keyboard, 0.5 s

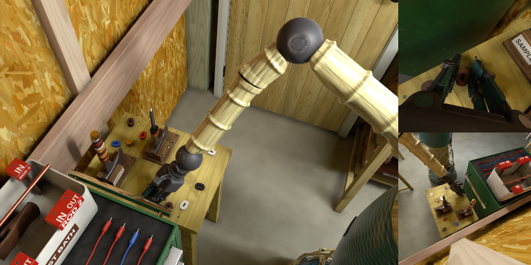R -161 1183 539, -58 78 -23, -38 0 93, 25. Camera 1215, 0 82 57, 100 0 0

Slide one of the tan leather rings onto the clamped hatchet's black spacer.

> r31 w8 q2 x6
